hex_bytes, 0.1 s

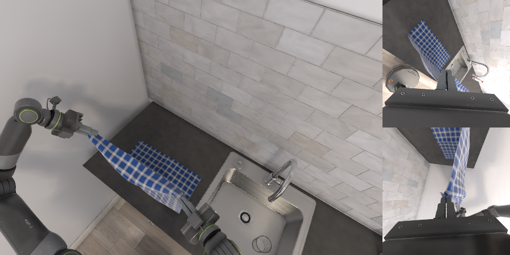R 13 694 166, -54 38 75, -69 32 -65, 2. L -336 655 403, 63 77 13, 75 -64 14, 2. Camera 1267, 5 83 56, 100 -6 0

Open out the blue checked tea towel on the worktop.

800800800800800800F49800800800800800800FFE
